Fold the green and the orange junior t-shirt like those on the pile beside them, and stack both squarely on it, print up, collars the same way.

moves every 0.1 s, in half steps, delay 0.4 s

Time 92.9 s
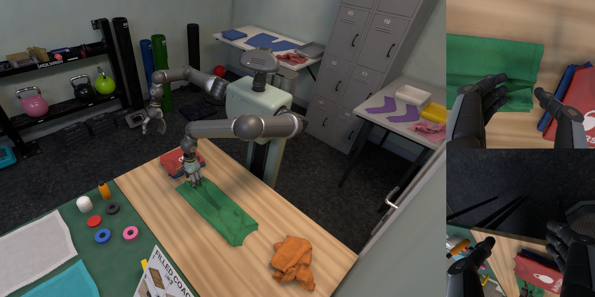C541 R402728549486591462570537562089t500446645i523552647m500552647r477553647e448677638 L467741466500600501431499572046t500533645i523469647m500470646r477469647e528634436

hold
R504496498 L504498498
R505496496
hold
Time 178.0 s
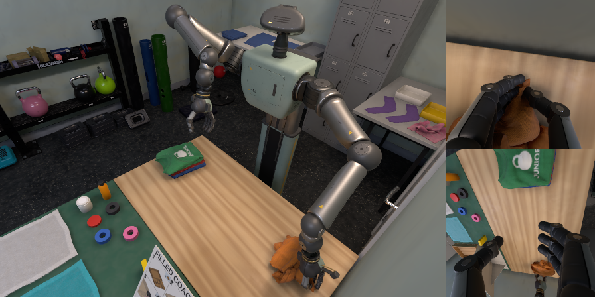C541 R477671482488595472580526554060t500461645i523539647m500538647r477538647e450575562 L591747346522595478429500430000t500513645i523499647m500494647r477489647e619634403

Lr500506500
Lt500497499r500501500
Lt500491496i500503498m500507497r500502498
Lt500486494i500506497m500509496r500504497
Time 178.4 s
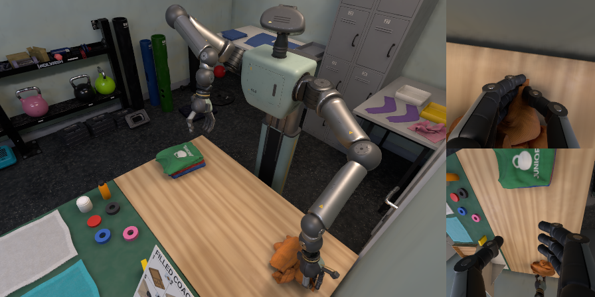C541 R477671482488595472580526554060t500461645i523539647m500538647r477538647e450575562 L591747346522595478429500430000t500512646i523500647m500495648r477494647e619634403

Lt500482492i500508496m500512495r500507496
Lt500487495i500503499m500510496r500504499
Lt500492497i500499501m500508497r500500501
Lr500499501
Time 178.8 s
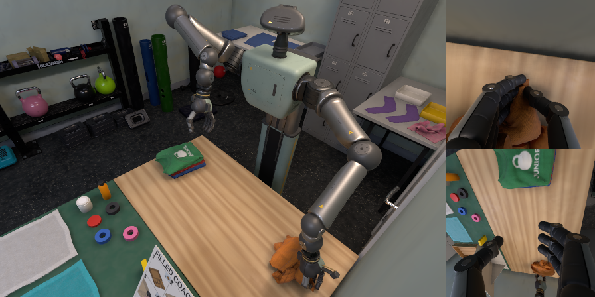C541 R477671482488595472580526554060t500461645i523539647m500538647r477538647e450575562 L591747346522595478429500430000t500512646i523501646m500495648r477496646e619634403

hold
hold
hold
hold
hold
